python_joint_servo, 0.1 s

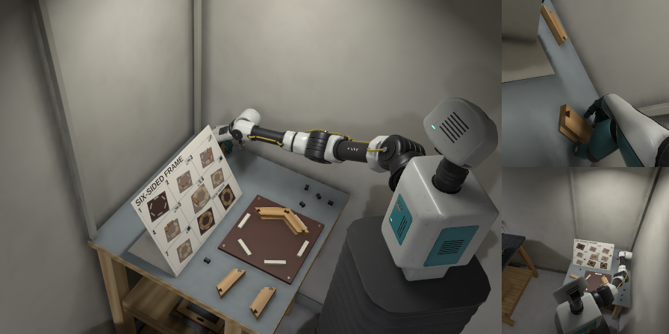R joints 27 48 41 44 -42 -27, 431 -724 26, -6 -23 -97, 97 -24 0, 32, tips 15 14 125, 15 79 125, 7 43 74, -10 40 66, -21 39 59. Torso joints 462. Base. Camera 641 731 1390, -16 -70 -70, -98 16 7
arm.servo_j([0.478, 0.840, 0.718, 0.776, -0.740, -0.466])
arm.gripper.move(0.032)
arm.move_thumb(0.015, 0.014, 0.125)
arm.move_index(0.015, 0.079, 0.125)
arm.move_middle(0.007, 0.043, 0.074)
arm.move_ring(-0.010, 0.040, 0.066)
arm.move_little(-0.021, 0.039, 0.059)
torso.move(0.462)
base.move(0.000, 0.000, 0.000)

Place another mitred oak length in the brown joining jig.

arm.servo_j([0.491, 0.834, 0.698, 0.774, -0.733, -0.480])
